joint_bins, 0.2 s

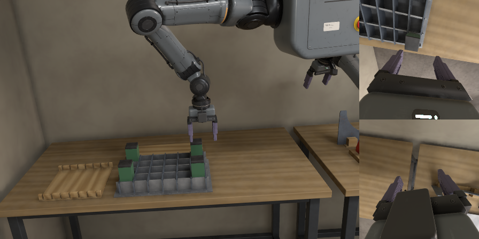R joints -14 -7 3 132 -23 -92 8, 408 -209 290, 43 4 -90, 15 -99 2, 94. L joints 56 103 -113 138 -40 -33 -82, 130 401 215, 1 0 -100, -18 -98 0, 80. Torso joints 691. Base. Camera -1074 648 742, 93 -13 -34, -16 -98 -8

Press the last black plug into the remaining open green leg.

128 128 128 128 128 128 128 255 128 130 132 137 121 125 135 216 128 128 128 128
